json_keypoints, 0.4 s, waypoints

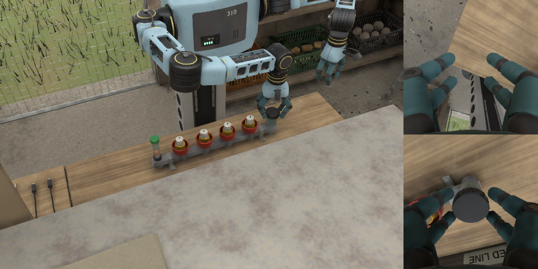R 348 97 896, 0 0 -100, 36 93 0, 42, tips 18 -29 131, 19 29 131, -19 30 131, -19 -29 131. L 312 334 951, 0 0 -100, 44 -90 0, 39, tips 19 28 131, 19 -27 131, -19 -27 131, -19 27 131. Base. Camera 1196 -472 1783, -67 24 -70, 37 93 -3
{"right": {"points": [347.8, 96.9, 1015.8, 336.8, 68.1, 895.8, 359.1, 125.9, 895.9], "thumb": [18.2, -28.8, 131.0], "index": [18.6, 29.4, 130.7], "middle": [-18.6, 29.6, 130.8], "ring": [-18.6, -29.0, 130.8]}, "left": {"points": [312.8, 334.8, 1071.4, 325.4, 307.7, 951.4, 299.6, 360.8, 951.3], "thumb": [18.7, 27.9, 131.5], "index": [18.6, -27.5, 131.4], "middle": [-18.6, -27.3, 131.2], "ring": [-18.6, 27.5, 131.2]}, "base": [0.0, 0.0, 0.000]}

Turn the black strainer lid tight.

{"right": {"points": [348.4, 96.8, 1015.6, 341.9, 81.2, 895.6, 354.9, 112.3, 895.6], "thumb": [18.2, -9.0, 125.5], "index": [18.6, 1.9, 122.1], "middle": [-18.6, 0.3, 121.4], "ring": [-18.6, -0.6, 121.4]}, "left": {"points": [313.0, 334.8, 1071.3, 325.4, 307.9, 951.4, 299.9, 360.5, 951.2], "index": [18.6, -27.2, 131.4], "middle": [-18.6, -27.5, 131.5], "ring": [-18.6, 27.7, 131.2]}, "base": [0.0, -0.2, 0.000]}
